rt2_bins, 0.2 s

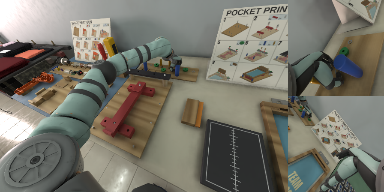R 539 -273 1085, 0 0 -100, 94 34 0, 81, tips 13 -10 103, 18 89 104, 3 90 105. L 734 270 855, 0 0 -100, -97 26 0, 9, tips 14 -24 90, 15 -55 91, 5 -36 63. Base. Head 36 35. Camera 200 52 1253, 49 49 -72, 57 -81 -15

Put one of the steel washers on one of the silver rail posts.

0 128 128 128 128 128 128 0 128 128 128 128 128 128 128 128 128 128 128 127 128 128 128 221 128 129 128 128 128 129 128 128 128 128 128 128 128 128
